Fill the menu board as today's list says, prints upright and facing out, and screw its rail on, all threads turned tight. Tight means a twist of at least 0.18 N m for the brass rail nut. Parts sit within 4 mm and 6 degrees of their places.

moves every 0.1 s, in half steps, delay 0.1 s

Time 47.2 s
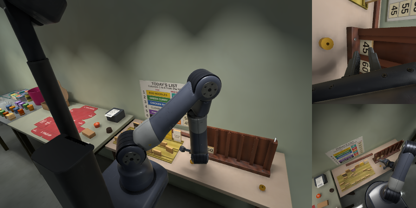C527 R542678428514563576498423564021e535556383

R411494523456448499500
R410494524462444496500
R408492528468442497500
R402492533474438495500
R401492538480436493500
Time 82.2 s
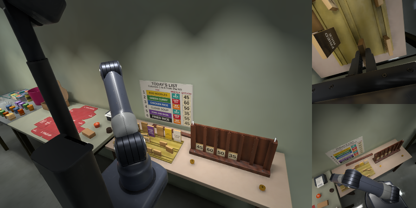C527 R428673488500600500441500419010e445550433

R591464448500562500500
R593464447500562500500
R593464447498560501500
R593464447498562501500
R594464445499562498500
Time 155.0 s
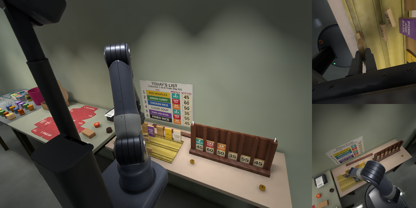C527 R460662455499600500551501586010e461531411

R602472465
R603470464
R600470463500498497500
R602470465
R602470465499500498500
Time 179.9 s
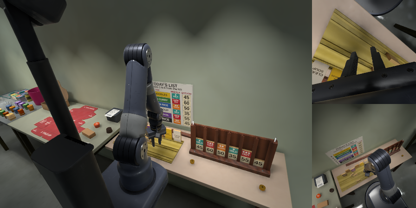C527 R481674441493600505410496456032e478534414

R407506546498442491500
R418510541497450492500
R433510531496458495500
R455512520498472497500
R474514512499484498500
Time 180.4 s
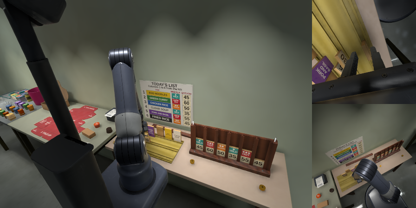C527 R456676452500600500446500416032e459538423

R489510506500492500500
hold
hold
hold
hold
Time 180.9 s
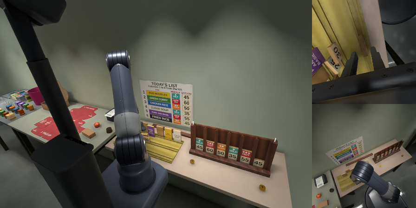C527 R454678454500600500450500413032e457540424

R503498498
R505498496
hold
R502500499
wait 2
R502510499500500500490
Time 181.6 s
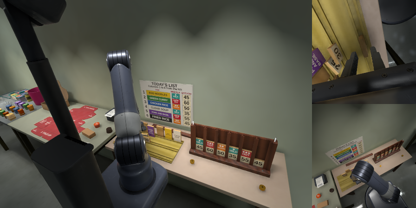C527 R455678453500600500450500414032e458540424

R503520500
R503528500
R502532499
R500530497
R500524500
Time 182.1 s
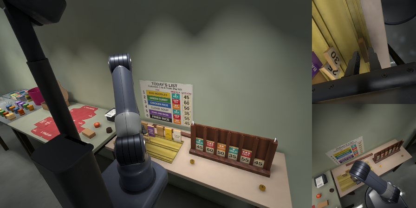C527 R455685454500600500450500414022e457544429

R502514499
R502504499
hold
R500498497501502502478
R500498497
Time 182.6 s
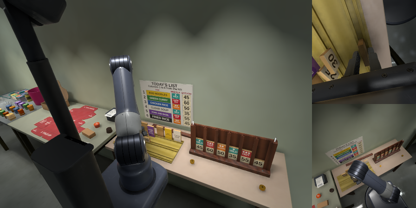C527 R455687454500600500450500414022e457547432

R502498499500500500500
hold
hold
hold
R500484497
R503464498
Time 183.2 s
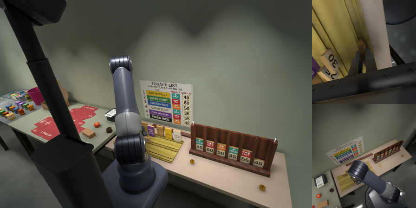C527 R455687454500600500449500414010e457546432

R514440495500508500500
R529428488500520500500
R554432479500542500500
R580446469500560500500
R593454467500568500500
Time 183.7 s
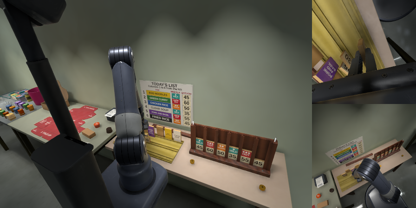C527 R463671451500600500431500428010e462535418

R594458465500570500500
R598458463499572498500
R598458463499572498500
R596458464499570498500
R596456464499570498500
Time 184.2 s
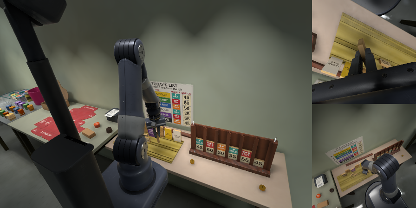C527 R489660441500600500401500485010e474528403

R597456466499572498500
R597458466500572500500
R597458466500572500500
R597458466499570498500
R597458466499570498500
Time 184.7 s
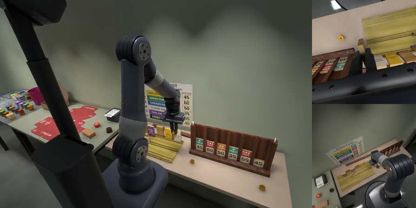C527 R514648432499600500413499549010e480525390

R597460466499570498500
R597462466499568498500
R598466467499564498500
R598470467499560498500
R600472466500556497500
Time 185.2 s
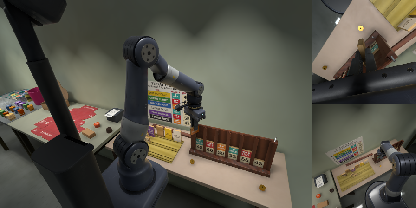C527 R541638423499600500459500591010e486525385

R603476466502554499500
R603480466500552500500
R600484469499548498500
R601486468499544498500
R603490466499540498500
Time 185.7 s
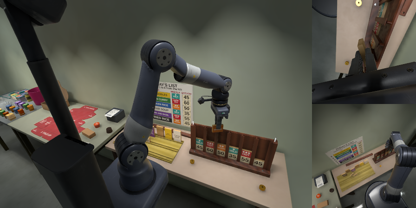C527 R568632414500600500507500600010e500530385

R602496469499538498500
R604498468502534499500
R602502469502530499500
R601506470499526498500
R599508472499524498500
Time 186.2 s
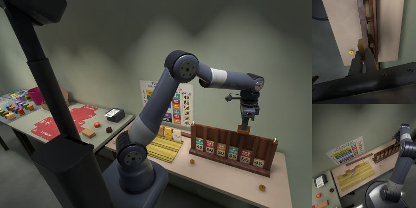C527 R597632406499600500538500592010e518540385

R587508476500518497500
R573508480500514497500
R550506487
R528504491
R510500497
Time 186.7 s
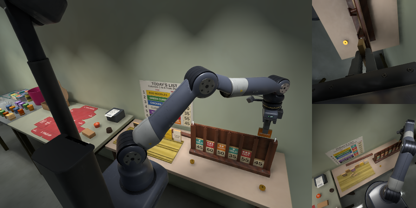C527 R616634401500600500550500587010e535556384

R502498499500500500500
hold
hold
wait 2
R496498501
R494498502
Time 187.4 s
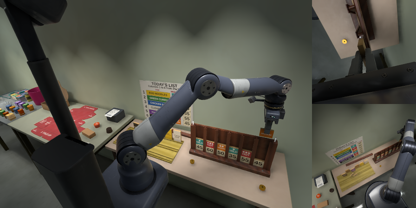C527 R617634400500600500550500587010e536558384

R496498501
hold
hold
R497512500500500500507
R497526500
R499534498
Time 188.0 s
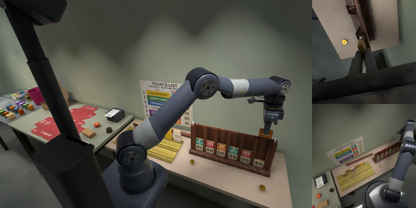C527 R617636401500600500550500587010e536557384

R500534500
R500528503
R501520504503500498500
R500510507512500493500
R503502510523498487500
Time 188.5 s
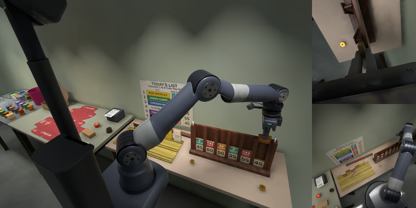C527 R617644401501600501550499587011e537560384

R505496514529498482500
R507494515535500480507
R508492517539500478500
R506492518540500477510
R505492516542498475506
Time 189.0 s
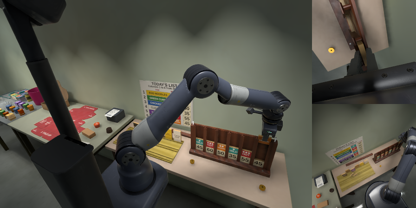C527 R618644402515595526548470583019e533553378

R500496507539498478500
R502496509539500478500
R500496510538498481500
R500496510537496482500
R499498508537492482500
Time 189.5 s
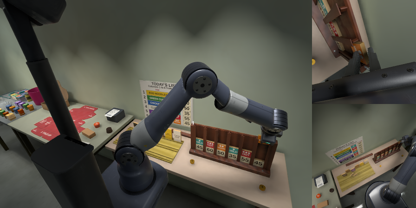C527 R618643401531577555538437567021e530549370

R499498508537490482500
R499498508535490483500
R499498508535492483500
R499498508535490483500
R500498510535490483500
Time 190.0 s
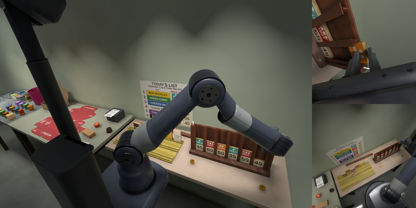C527 R617642401537551578522414546020e533553362

R502498509533490484500
R502498509529492488500
R500498510521494491500
R501498512511496494500
hold
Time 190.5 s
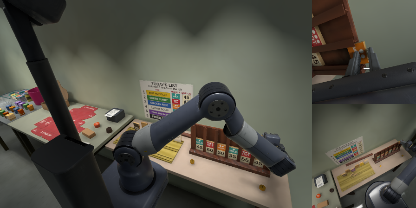C527 R617642400536528589511404525020e539562357

hold
R501506512
R501516512
R501532512
R504546512
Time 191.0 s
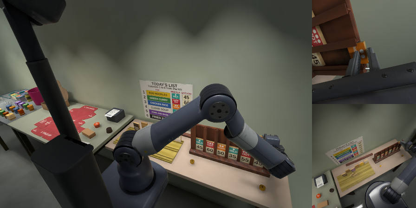C527 R616644400536527589510404525020e540563357

R504554512
R503560513
R503566513
R503564513
R503558513
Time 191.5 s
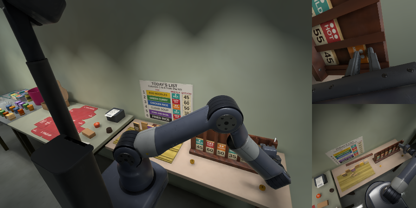C527 R617661400536527589510404525020e547576356

R503550513
R503538513502498499500
R503526513
R503514513
hold
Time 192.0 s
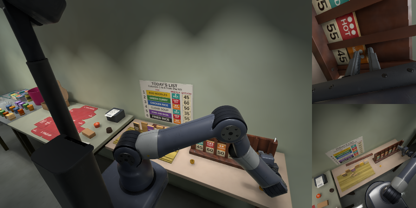C527 R616669400536526590510404524020e549583355

hold
R494498499
R482494486499498498513
R451486479485496494500
R424476483470490488500
R403474501458484482500
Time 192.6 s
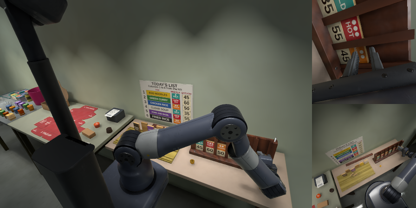C527 R610668397535532588506405532033e545573354

R395476520450478481500
R391476528447472480500
R391476528447468483500
R392476527449466486500
R392476527450464488500
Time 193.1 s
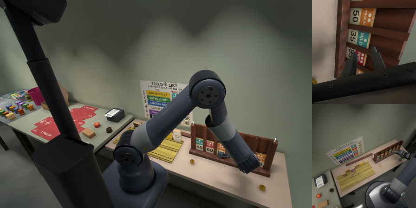C527 R584662401525561575483427566032e531550362

R391476528450460488500
R392476530453456488500
R397478536457452490500
R397480544459446489500
R402484550461442489500
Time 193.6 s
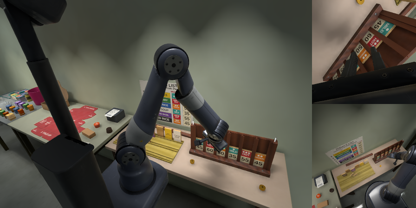C527 R556656410510587548447464577032e507532375

R407488556467438490500
R413492564470432490500
R420496569475428491500
R427502576480426490500
R437506582483424491500
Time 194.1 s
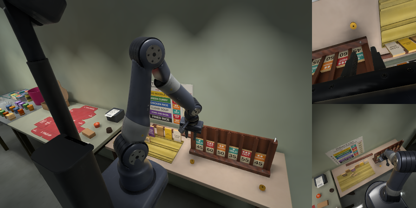C527 R531653426499598522408491538032e490526386

R443510587487422490500
R450512589491424492500
R453514589492424493500
R455518593492424493500
R455520593492424493500
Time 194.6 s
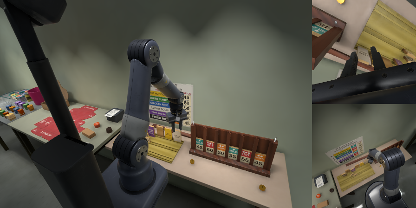C527 R516656449498600508405501468033e487530402

R457522589494426495500
R464524575495436496500
R474524558496450498500
R481522537497466500500
R489518521500482500500
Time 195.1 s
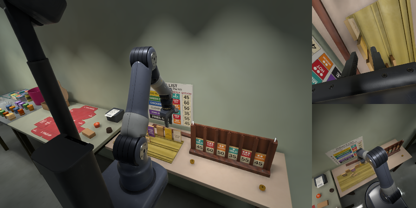C527 R505662471500600501442500418032e485539420

R496510508500492500500
hold
hold
R500500497
hold
hold
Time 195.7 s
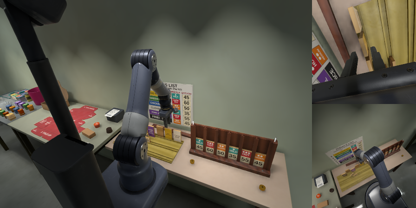C527 R504665474500600500450500414032e484541423

R502498496
hold
hold
R502500499
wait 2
R500508497500500500490
R500516497500502500500
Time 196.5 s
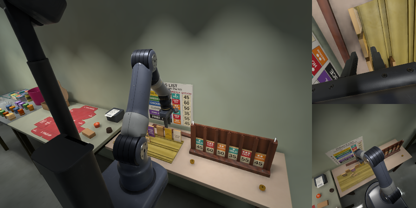C527 R504665474500600500450500414032e485541423

R500526497
R500528500
R500526500
R500520497
R500510497
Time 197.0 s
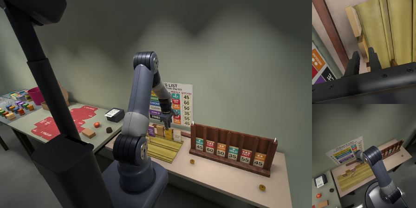C527 R504672474500600499449500414022e486545427

hold
hold
R499500498500500500478
hold
R502498499
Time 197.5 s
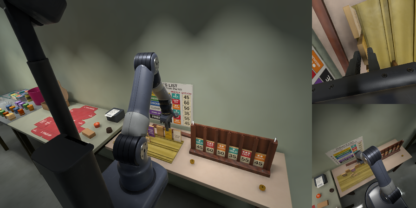C527 R504673474500600500449500414014e486546428

hold
hold
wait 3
R499482498
R499462498
R500436497
